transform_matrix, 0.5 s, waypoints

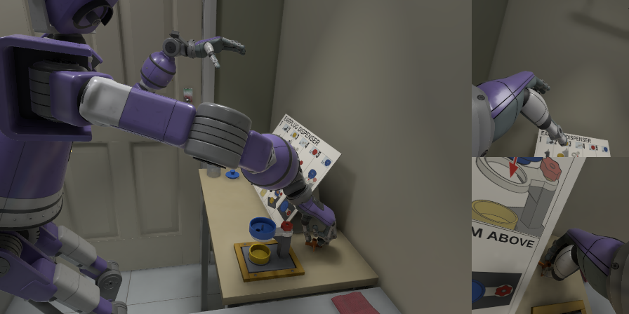R 603 -365 27, 0 0 -100, 77 -63 0, 15, tips 15 32 125, 24 63 125, 6 63 125, -10 40 66. L 563 139 452, 37 -83 -41, -85 -11 -52, 96, tips 15 12 123, 21 -106 124, 4 -106 125, -13 -107 122. Base. Camera 102 -815 532, 43 81 -40, 89 -45 6
right matrix: 0.633 0.774 -0.002 0.603 0.774 -0.633 0.001 -0.365 0.000 -0.002 -1.000 0.027; gripper: 0.015; thumb: 0.015 0.032 0.125; index: 0.024 0.063 0.125; middle: 0.006 0.063 0.125; ring: -0.010 0.040 0.066
left matrix: -0.386 -0.846 0.367 0.563 -0.542 -0.114 -0.833 0.139 0.746 -0.520 -0.415 0.452; gripper: 0.096; thumb: 0.015 0.012 0.123; index: 0.021 -0.106 0.124; middle: 0.004 -0.106 0.125; ring: -0.013 -0.107 0.122
base: 0.000 0.000 0.000

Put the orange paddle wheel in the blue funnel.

right matrix: 0.634 0.774 -0.002 0.603 0.774 -0.634 0.001 -0.365 0.000 -0.002 -1.000 0.026; gripper: 0.000; thumb: 0.015 0.036 0.124; index: 0.024 0.055 0.125; middle: 0.007 0.058 0.125; ring: -0.010 0.040 0.065
left matrix: -0.388 -0.845 0.368 0.563 -0.542 -0.114 -0.833 0.139 0.745 -0.523 -0.414 0.452
